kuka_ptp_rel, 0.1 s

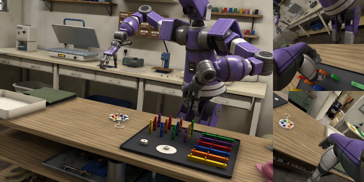R joints 22 116 -35 121 97 -17 4, 370 -389 222, 0 0 -100, 95 30 0, 96, tips 15 -12 123, 21 106 124, 4 106 125, -13 107 122. L joints 58 70 -56 102 112 -78 -87, 348 273 139, 0 -1 -100, 31 95 -1, 37, tips 15 -21 125, 24 -73 125, 6 -73 125, -10 -40 66. Torso joints 506. Base. Camera 1414 1124 489, -63 -75 -22, -77 63 9

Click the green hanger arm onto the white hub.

L: PTP_REL {A1 -0.29, A2 0.75, A3 0.03, A4 -1.11, A5 0.09, A6 -3.46, A7 -6.20}
